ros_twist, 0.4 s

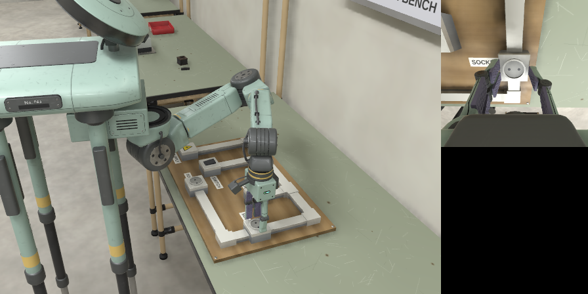R 495 -231 69, 0 0 -100, 18 -98 0, 52. Base. Camera 219 -1154 876, 16 84 -52, 98 -18 0

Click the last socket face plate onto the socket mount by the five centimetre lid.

twist: {linear: {x: -0.021, y: 0.018, z: 0.172}, angular: {x: -0.01, y: 0.01, z: 0.00}}
gripper: {position: 0.090}
cmd_vel: {linear: {x: 0.000, y: 0.000}, angular: {z: 0.000}}
